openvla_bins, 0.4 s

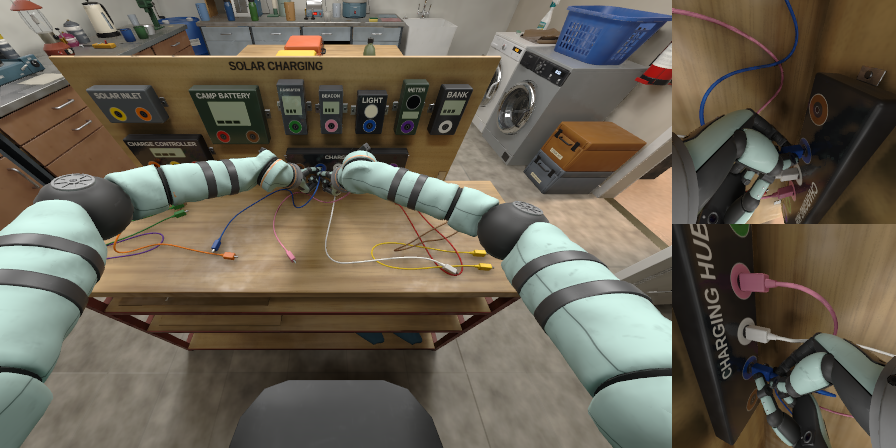R -45 -138 659, -69 -46 55, 17 63 75, 0, tips 12 31 105, 13 47 106, 6 36 62. L -51 -154 672, 62 -56 54, -1 -70 -71, 0, tips 13 -31 104, 13 -49 105, 6 -38 52. Base. Head 0 42. Camera 503, 0 -64 -76

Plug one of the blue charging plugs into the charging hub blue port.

127 121 132 128 128 128 1 128 138 123 130 118 123 128 128 125 128 125 129 128 128 128 0 128 128 128 128 128 128 128 128 128 128 128 128 128 128
